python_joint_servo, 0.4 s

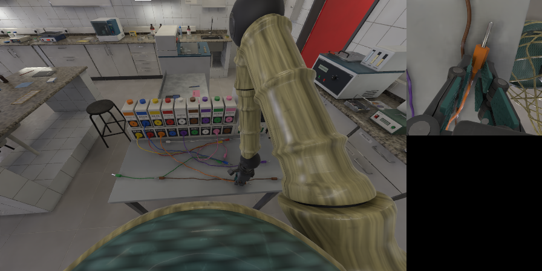R joints 123 -8 -6 137 -36 18 142, 446 -233 27, 1 1 -100, -97 23 0, 16. Torso joints 730. Camera 130 -6 777, 67 -5 -74, -7 -100 0
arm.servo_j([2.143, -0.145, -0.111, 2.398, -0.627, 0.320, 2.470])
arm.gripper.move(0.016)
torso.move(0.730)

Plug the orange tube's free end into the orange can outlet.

arm.servo_j([2.332, -0.093, -0.040, 2.450, -0.748, 0.159, 2.448])
arm.gripper.move(0.000)
